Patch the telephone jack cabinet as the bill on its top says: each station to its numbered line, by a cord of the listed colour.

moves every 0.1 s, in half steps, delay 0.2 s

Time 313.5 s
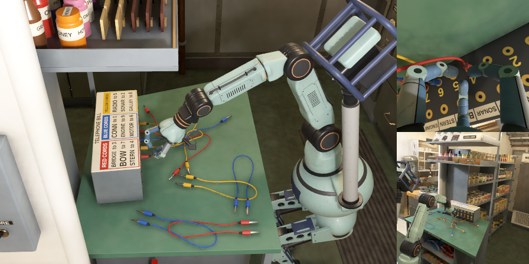C540 R465759530439579489442447439019t500483633i515508633m484510633e583690567

R511470500502504482500
R506486500501502491500
R502496499
hold
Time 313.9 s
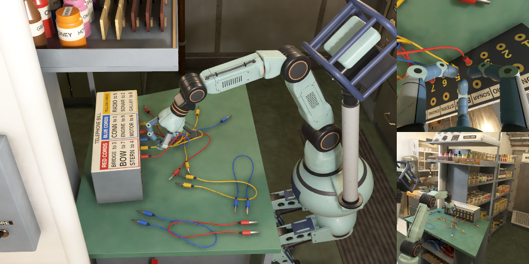C540 R469751530453588493432458440018t500483633i515508632m485509633e580691566

hold
R501502508499512503500t500495500i505503500m496502500
R500504519498526505500
R502506540496542508500i504502500
R502506563498554507500m498501500
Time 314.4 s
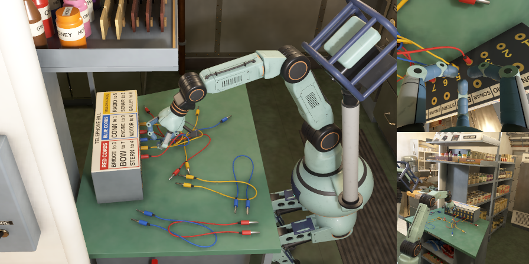C540 R469751531452588494430458442020t500482633i515509632m485509633e580691566

R501506587497556499500
R501506602497554492500
R501504608496550489500
R501504610493548488500
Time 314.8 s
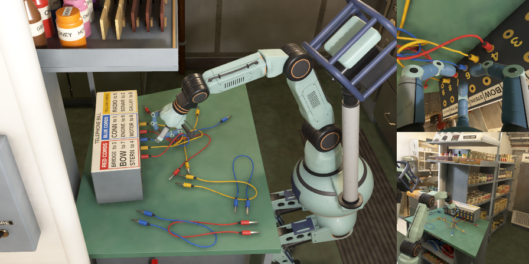C540 R469752545451586510415455472028t500478633i519511632m481511633e582690567

R500502611493548488500
R500502611491548488500
R500504611490550489500
R500504611490550491500
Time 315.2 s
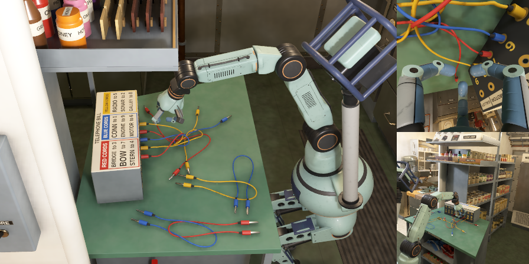C540 R469753569465591522408463508028t500478633i519511632m481511633e577693570

R498504611490548491500
R496506608488546491500
R486510590488536496500
R469516562487520498500
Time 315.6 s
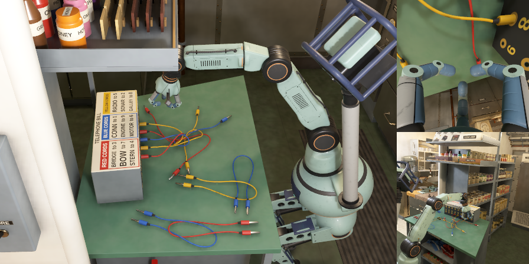C540 R469754594481595524415472544028t500478633i519511632m481511633e568699576

R447526523485498499500
R431534491485480501500
R440530481489478504500
R460518485492482503500
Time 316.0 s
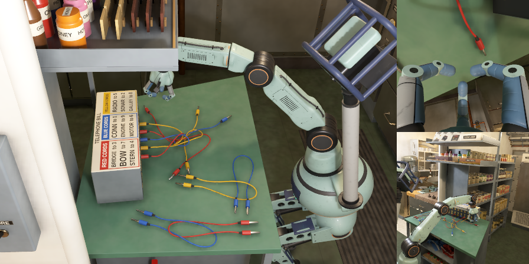C540 R463758608487598515422481559028t500478633i519511632m481511633e555711584

R480508490496490501500
hold
hold
hold
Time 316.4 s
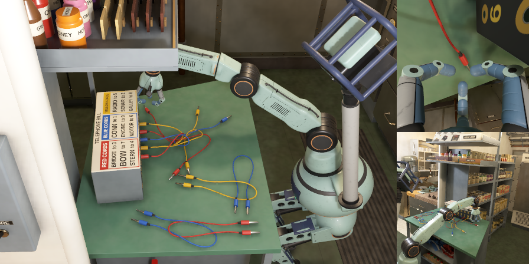C540 R453763604485599507415483550029t500478633i519511632m481511633e546723586

R499510498500502500500
R499524496498506501500
R501538496499510503500
R501548496501510502500
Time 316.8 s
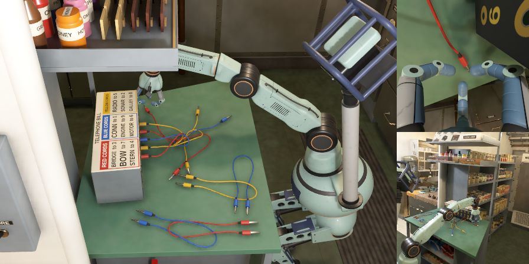C540 R453763604485599507415483550029t500478633i519511632m481511633e546723586

R501544496500506500500
R499536498
R501522502
R501510502
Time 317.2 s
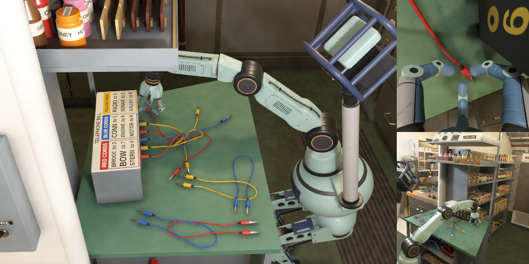C540 R453773603485598508419483556028t500478633i519511632m481511633e548719585

hold
hold
Rt500504501i496498500m504497500
hold
R498506501t500504501i496498500m505498500
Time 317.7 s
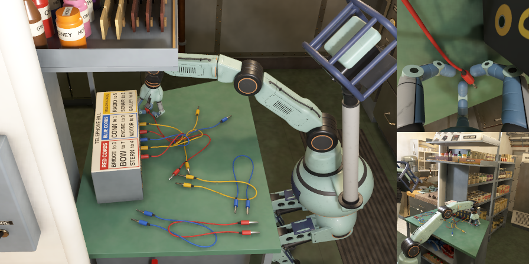C540 R453775603485599508419483556028t500479631i519511632m481511633e549719585

Rt500502501i496498500m505498500
Rt500502501i496498500m505498500
Rt500502502i500500499m500500499
Rt500503501i500500499
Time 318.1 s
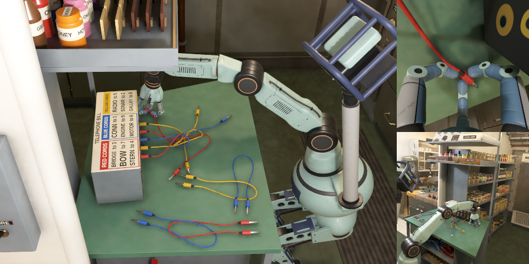C540 R453775603485599508419483556018t500484631i515509633m485508633e549719585

Rt500502499i493496495m508496495
Rt500505496i486492491m514492491
Rt500509493i481489486m518490486
Rm517492488
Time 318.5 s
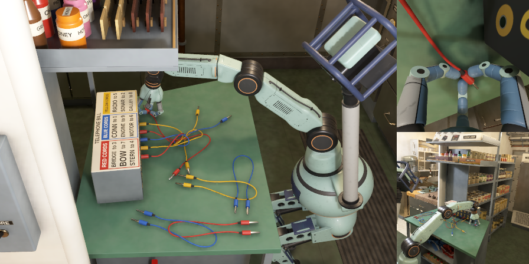C540 R453776602485598508419483556015t500487631i515509632m486507632e549719585

Rt500509495i482490487
Ri483488487
Rm516498490
Rt500509495i483488487
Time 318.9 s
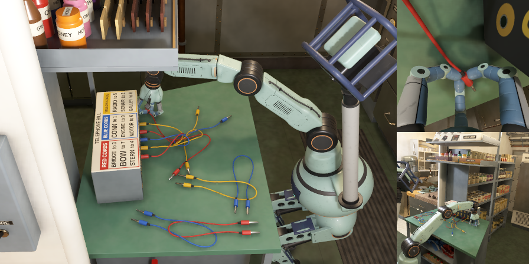C540 R453776603485599508419483556008t500489629i512509631m490499629e549719585

hold
hold
Rt500509494i482487486m517497488
hold
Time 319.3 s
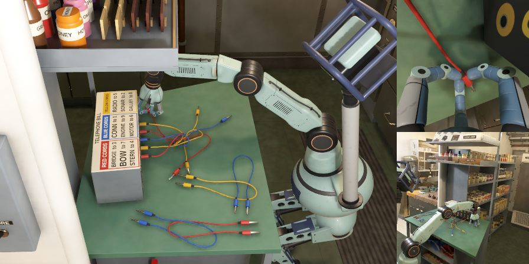C540 R453776603485598508419483556007t500490630i511510632m490499630e549719585

Rt500508495i484488488m515498490
Rt500506497i487489491m513500493
R501498502
R503486501500502500500
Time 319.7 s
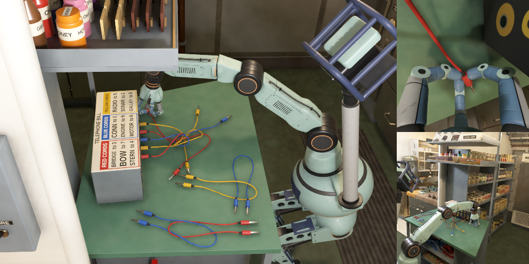C540 R453776603484598508419483556007t500490630i511510632m490499630e549719585

R509470501500504500500
R528450507497510499500
R549436512496520495500
R570432517495528493500
